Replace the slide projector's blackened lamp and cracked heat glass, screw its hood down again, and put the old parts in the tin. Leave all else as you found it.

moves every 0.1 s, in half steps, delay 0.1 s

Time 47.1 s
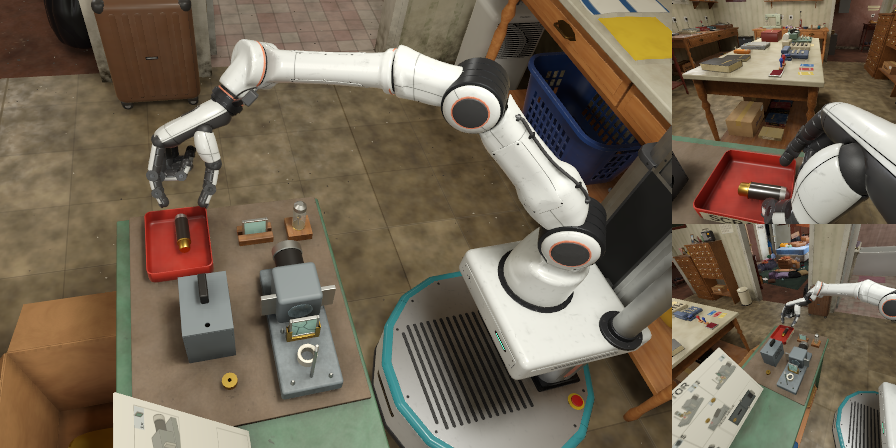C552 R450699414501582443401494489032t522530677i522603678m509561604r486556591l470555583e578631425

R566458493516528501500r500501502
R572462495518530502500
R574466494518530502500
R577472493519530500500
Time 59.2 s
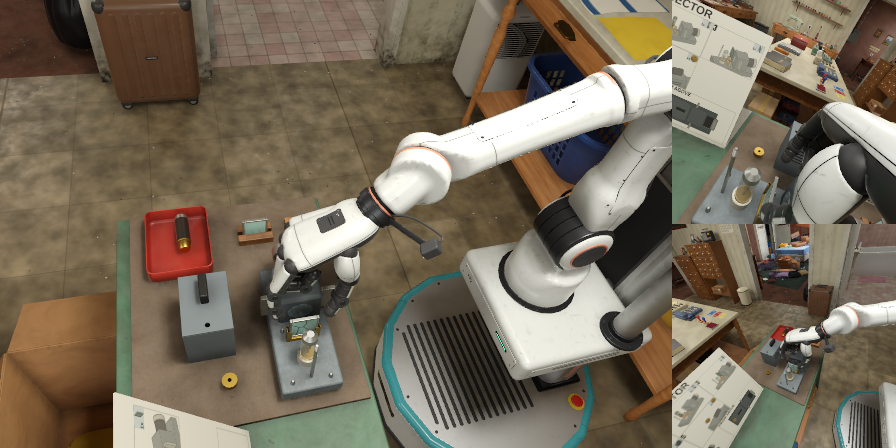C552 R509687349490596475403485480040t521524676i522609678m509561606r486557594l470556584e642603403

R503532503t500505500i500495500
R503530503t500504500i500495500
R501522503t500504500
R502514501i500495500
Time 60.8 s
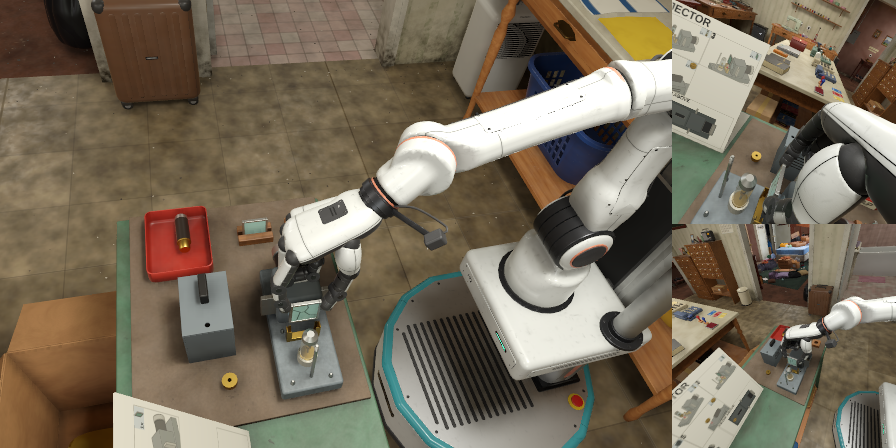C552 R509680350490596475403485480027t521533676i521599678m509561593r486558583l470558575e644603403

R425468552489498494500
R406490563487498494500m500502498r500502498
R406496565485498495500
R408498566485500495500
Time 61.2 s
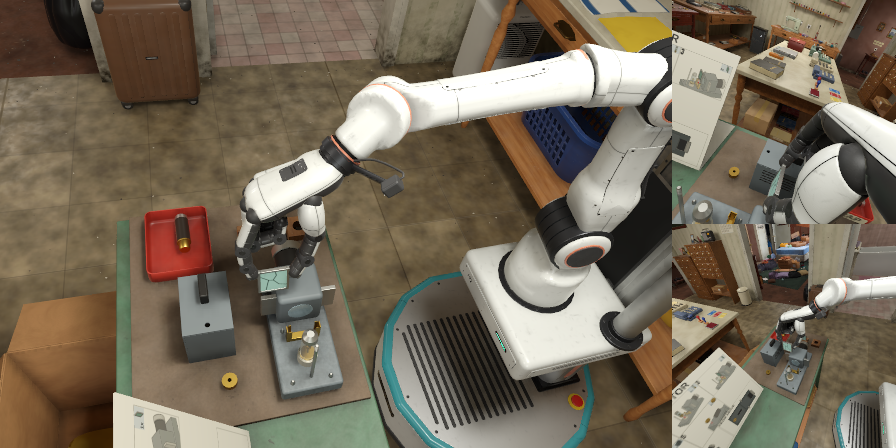C552 R493674360495594467403488480028t521533676i521599678m509563590r486560580l469559572e632603401

R408500565484500497500
R408500564486500497500
R408502564487500495500
R410512564485500495500
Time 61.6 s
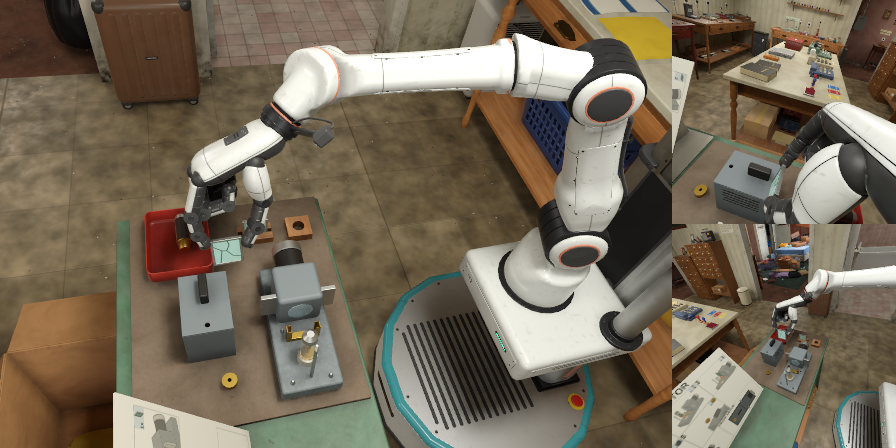C552 R473674373500591458403490480028t521533676i521599678m509563589r486560580l469559572e610608404

R413528561482500496500
R427552551482500496500
R446572541484502497500
R463576527488502498500
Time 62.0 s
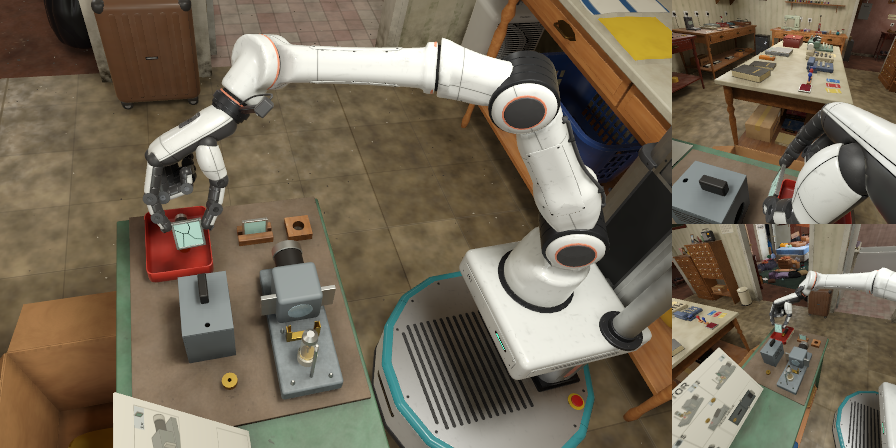C552 R456682385506585448402494479028t521533676i521599678m509563589r486560580l469559572e587620411

R475568517490502499500
R486550510492502497500
R494534506496502499500
R497514501
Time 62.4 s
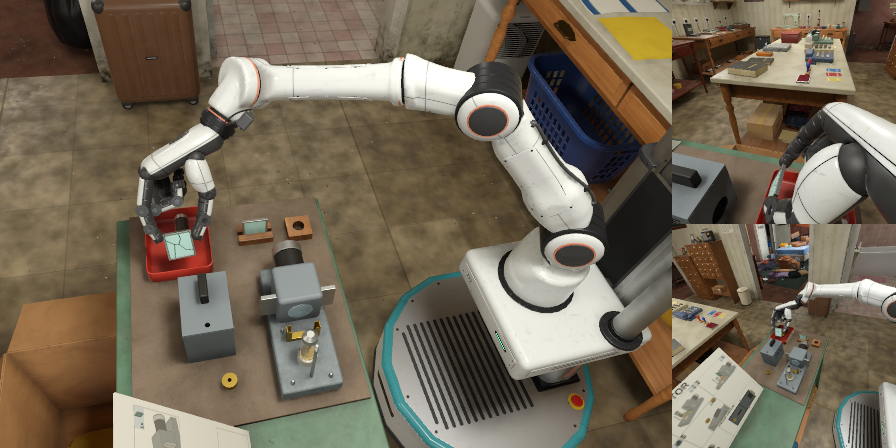C552 R451695389508581442402495480028t521533676i521599678m509563589r486560580l469559572e578629416

hold
hold
hold
hold
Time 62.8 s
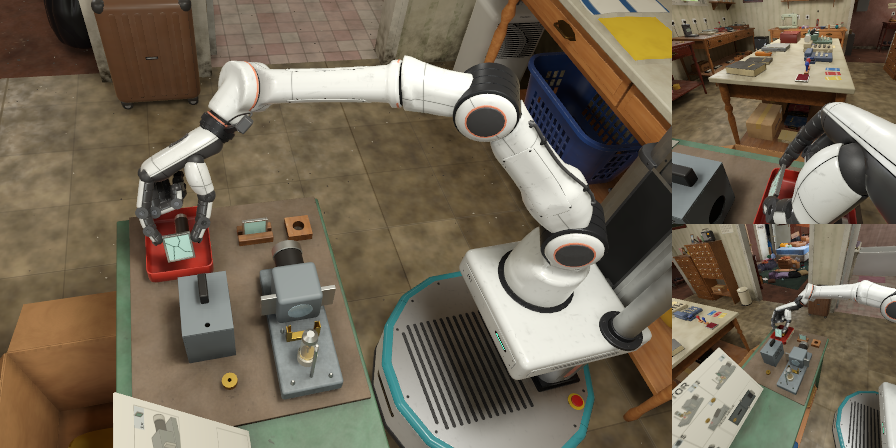C552 R450696389507581442402495480028t521533676i521599678m509563589r486560580l469559572e577629416

hold
R503498499
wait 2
R503496499
hold
R503500499t501509499i501491499m500501499r499501499
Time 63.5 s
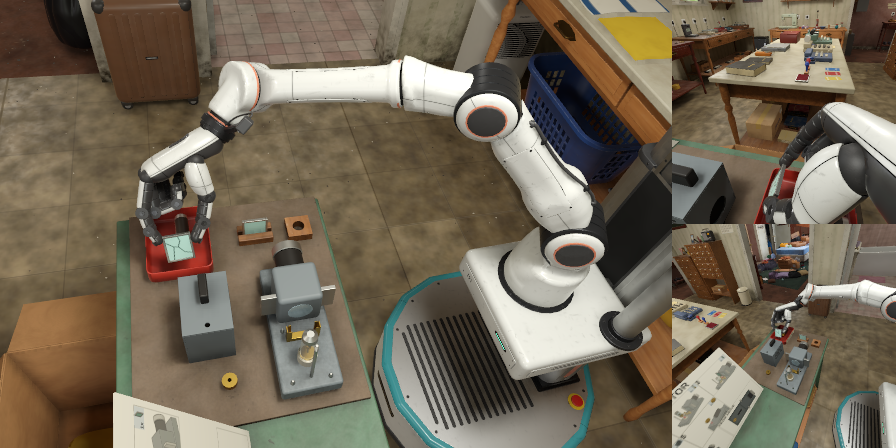C552 R450696388507581442402494481028t521533676i521599678m509563589r486560580l469559572e577629416

R503510499t501508499i501493499
R503520499t501507499
R500530500t501506499i501494499r500501500
R500536500t501505499i500495499m500500501l500500501
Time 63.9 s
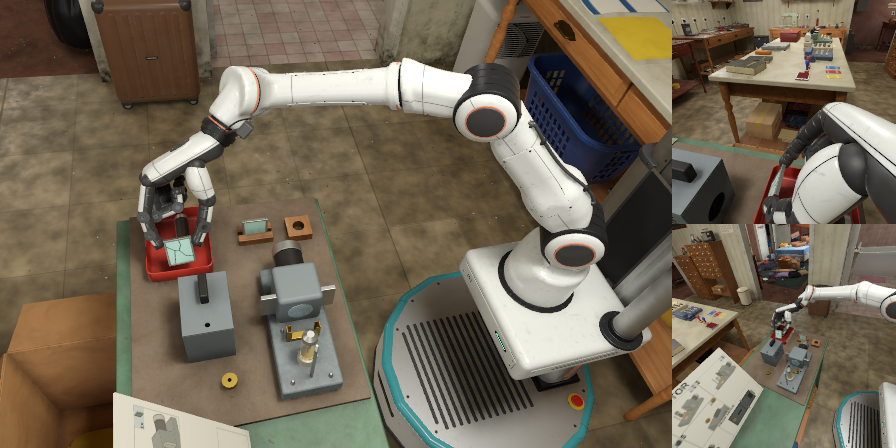C552 R450700388507581442402494480029t521532676i522600678m509564589r485561579l469559572e577630416

R503532499m500499502r500500501
R503524499r500499501l501499502
R501518504i501496499m500499502r500499502
R499514510t500505499m500500502
